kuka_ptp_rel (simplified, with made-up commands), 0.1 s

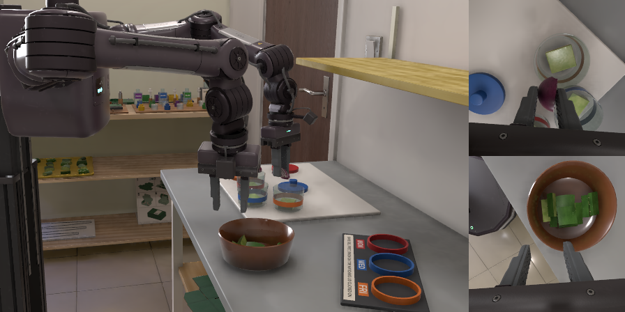R joints 113 67 -115 114 -75 13 57, 438 -273 135, 3 18 -98, 98 -18 0, 42. L joints 101 20 -111 76 -71 13 106, 570 92 99, 4 -5 -100, -66 -75 1, 24. Torso joints 700. Base. Camera 435 -1265 490, 1 97 -25, 100 0 2

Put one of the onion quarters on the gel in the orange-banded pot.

R: PTP_REL {A1 0.02, A2 -0.04, A3 0.03, A4 0.09, A5 -0.02, A6 -0.02, A7 0.13}
L: PTP_REL {A1 -0.52, A2 -1.95, A3 -0.05, A4 -2.14, A5 0.39, A6 0.25, A7 -1.06}
L: GRIP(22.0)
